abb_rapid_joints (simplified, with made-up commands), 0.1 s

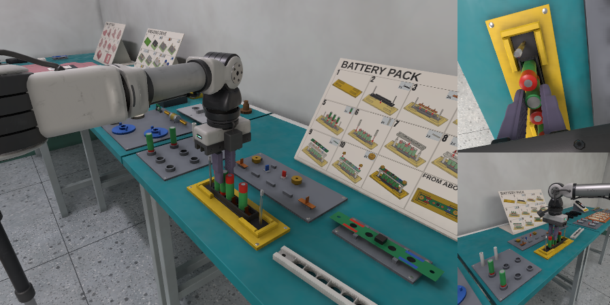R joints 73 98 -91 110 -83 86 -70, 690 -142 65, 0 0 -100, 96 29 0, 17. Torso joints 586. Base. Camera 506 -689 409, 30 84 -45, 94 -34 -1
MoveAbsJ [72.5,97.9,-91.5,109.9,-83.3,85.8,-69.6], v10, fine, tool0;
g_MoveTo 17.2;
Set_torso [586.0];
Set_base [0.0,0.0,0.0];

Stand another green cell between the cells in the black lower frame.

MoveAbsJ [72.6,97.9,-91.5,109.9,-83.3,85.8,-69.6], v10, fine, tool0;
g_MoveTo 30.2;
